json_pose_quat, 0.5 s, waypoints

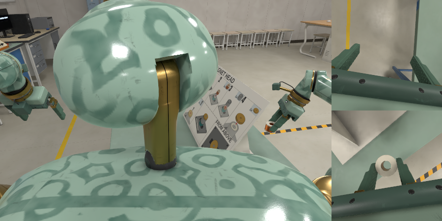R 633 -411 88, 10 42 -90, 97 -25 -1, 41. L 507 395 213, 47 2 -88, 4 -100 0, 110. Base. Camera -66 -15 540, 88 3 -48, 2 -100 -2
{"right": {"position": [0.633, -0.411, 0.088], "rotation": [0.139, -0.772, -0.595, -0.175], "gripper": 0.041}, "left": {"position": [0.507, 0.395, 0.213], "rotation": [0.007, -0.970, -0.018, -0.244], "gripper": 0.110}, "base": [0.000, 0.000, 0.000]}

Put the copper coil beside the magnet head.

{"right": {"position": [0.633, -0.408, 0.090], "rotation": [0.136, -0.771, -0.596, -0.178], "gripper": 0.031}, "left": {"position": [0.507, 0.397, 0.213], "rotation": [0.005, -0.970, -0.015, -0.244]}, "base": [-0.023, 0.083, -0.194]}
